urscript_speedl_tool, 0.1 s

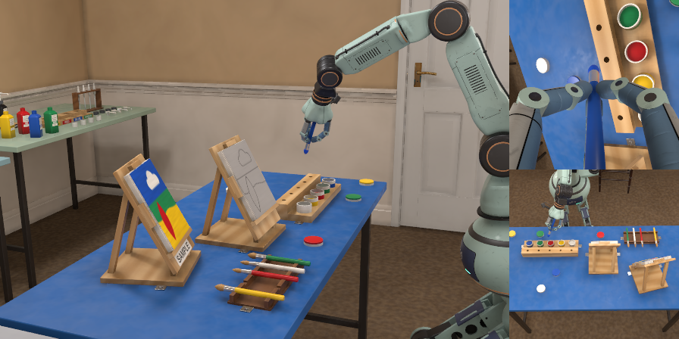R 168 380 1848, -17 86 48, 27 51 -82, 6, tips 0 -11 145, 10 5 145, -9 5 145. Base. Camera 608, 0 25 97, 100 1 0

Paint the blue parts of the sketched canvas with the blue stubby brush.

speedl(in_tool([-0.117, 0.050, -0.098, 0.31, -0.37, -0.50]), a=5)
rq_move(235)
set_thumb([0.000, 0.000, 0.000])
set_index([0.000, 0.000, 0.000])
set_middle([0.000, 0.000, 0.000])
set_base([0.000, 0.000, 0.00])
